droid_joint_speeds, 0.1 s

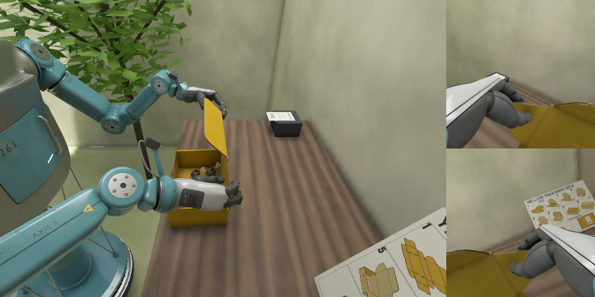R joints 84 46 -82 99 24 -40 133, 682 -137 200, 45 74 -50, 85 -52 0, 17, tips 16 29 125, 21 60 126, 4 62 126. L joints 40 12 -7 105 18 -66 71, 667 179 201, 52 -70 -50, -80 -59 0, 14, tips 15 -32 125, 21 -60 126, 4 -63 125. Torso joints 243. Base. Camera 661 -483 562, 3 80 -60, 100 -2 1

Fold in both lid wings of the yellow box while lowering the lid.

[0.00, 0.00, 0.00, 0.00, 0.00, 0.00, 0.00, 0.93, 0.000, 0.016, 0.000, 0.000, -0.018, 0.000, 0.000, -0.014, 0.000, 0.00, 0.00, 0.00, 0.00, 0.00, 0.00, 0.00, 0.97, 0.000, -0.015, 0.000, 0.000, 0.018, 0.001, 0.000, 0.014, 0.000, 0.000, 0.000, 0.000, 0.00]
